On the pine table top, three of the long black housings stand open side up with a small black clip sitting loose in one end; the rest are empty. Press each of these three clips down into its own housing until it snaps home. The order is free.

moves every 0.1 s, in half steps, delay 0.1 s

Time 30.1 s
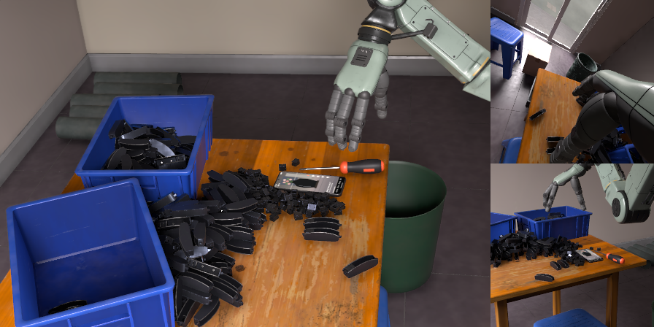C533 R547695580500600500443500418115t519487648i527625649m505626650r484626645e627682578

hold
Rt508504502i500504499m500501500
Rt544531501i502518492m500511498r500505499
Rt569567484i505534480m500527495r498514495
Rt558595460i506539471m500540486r496534482
Rt511600445i505527477m501542476r495534480
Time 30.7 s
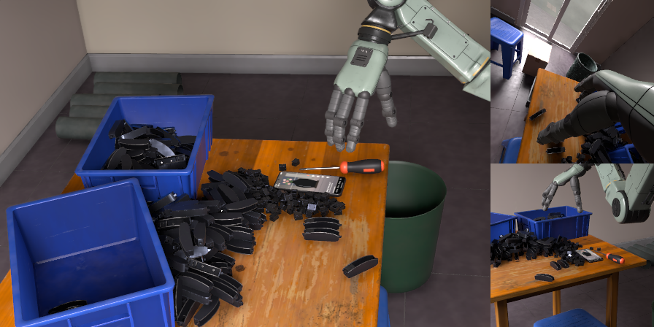C533 R547695580500600500443500418095t581534641i531651636m505647647r483637642e627682578

Rt479572457m501522484r496527480
Rt477533481m501511490r498511491
Rt488508497i499500499m500503498
Rt496490509i492473521m499472518r500486511
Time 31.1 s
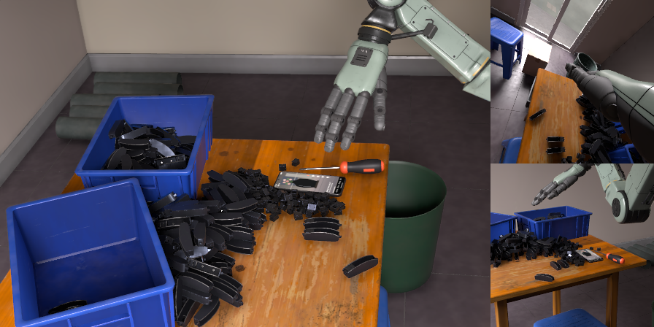C533 R547695580500600500443500418034t574621591i534668620m506680626r478670620e627682578

Rt491474515i489433533m499414521r503437523
Rt479458512i491407522m501384480r507392494
Rt465449499i497429506m503414445r508403448
Rt468460492i500463497m502463451r504450440
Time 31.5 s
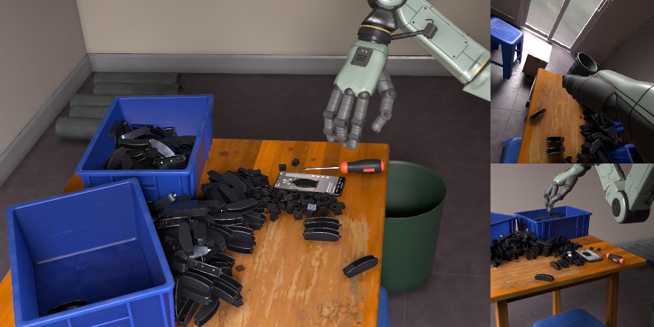C533 R547695580500600500443500418000t556588606i521584654m506570629r484575631e627682578

Rt479474495m501493480
Rt491492496m500498492r501499490
Rt498498498i501496499m500500495r500500497
R497506492497498500500t498499498i501496499
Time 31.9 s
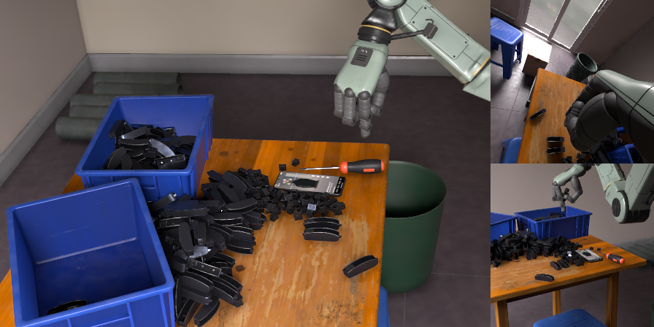C533 R547695580500600500443500418000t530554600i522563651m507552592r487548581e627682578

R490514480493492500500i501496499r500500499
R482526461487486502500t498499498i500496499
R473540446482480503500t499500498
R467552435478478504500
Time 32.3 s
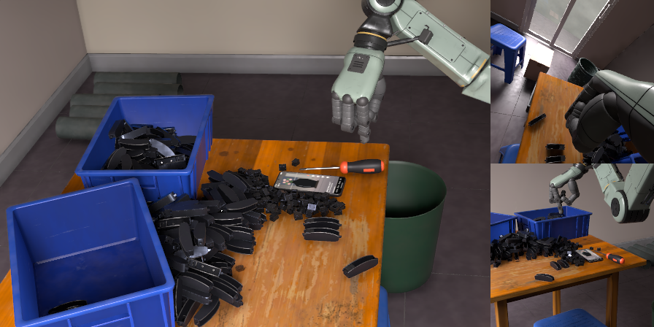C533 R544699574500600493449493414000t528553598i523558649m507553590r487548580e626681577

R466558430475476503500
R472558441478476504500
R477554458481480504500
R486544473485488503500
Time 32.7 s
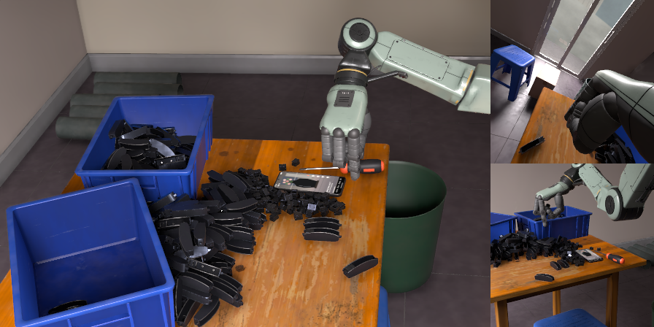C533 R537711559501597476466478409000t528553597i523557649m507553590r487548580e621678575

R494530485490492503500
R497516492
R499506498
hold
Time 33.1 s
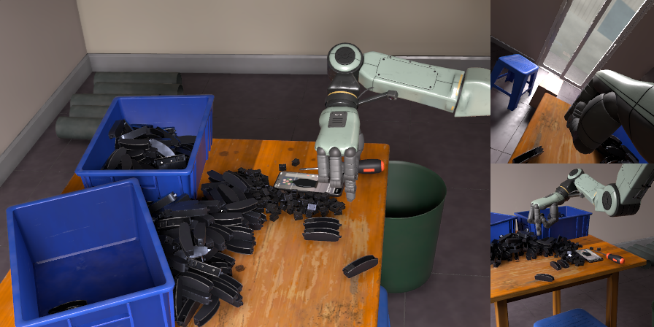C533 R535717556501595470471472409000t528553597i523557649m507553590r487548580e620677575

R501500502500500500500
hold
R500504500
R500516500e500514500
R500530500e500532500
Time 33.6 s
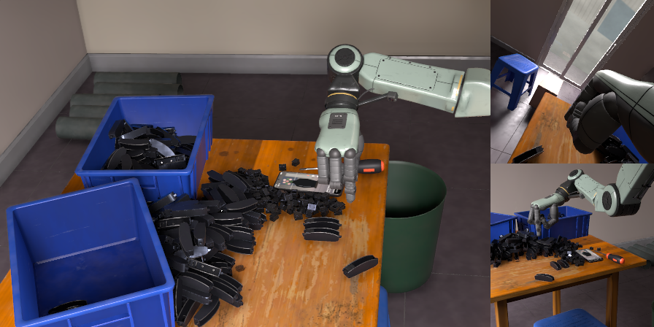C533 R535719556501595470471472409000t528553597i523557649m507553590r487548580e620678575

R502542499e500542500
R499550498e500542500
R500550500e500542500
R500542500e500542500
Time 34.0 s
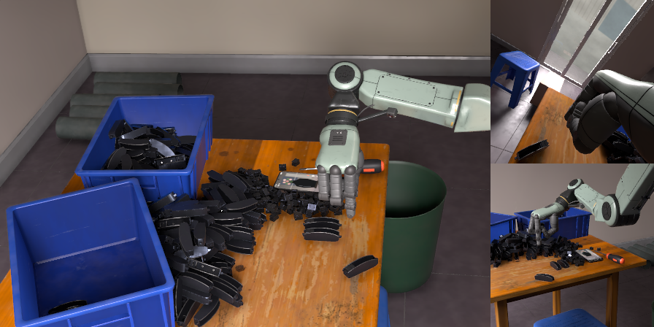C533 R535730556501595470471472409000t528553597i523557649m507553590r487548580e620687575

R500540500e500542500
R500538500e500542500
R500540500e500542500
R500542500e500542500
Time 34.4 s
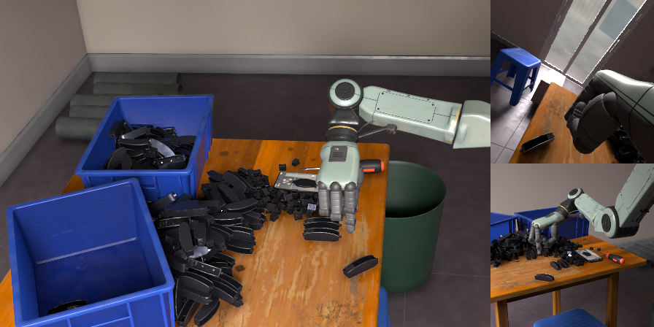C533 R535739556501595470471472409000t528553597i523557649m507553590r487548580e620697575

R500540500e500542500
R500536500e500542500
R502530499e500542500
R502516499e500528500
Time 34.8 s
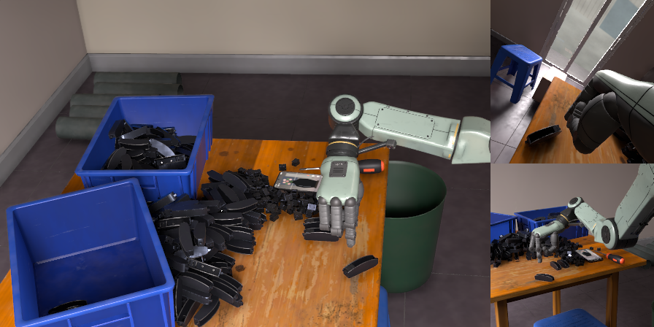C533 R535747556501595470471472409000t528553597i523557649m507553590r487548580e620706575

R500504500
hold
hold
hold
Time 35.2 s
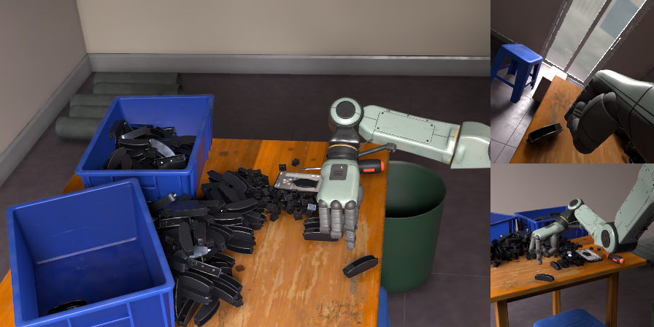C533 R535747556501595470471472409000t528553597i523557649m507553590r487548580e620707575

R500524497
R502544496
R500542497
R499530498
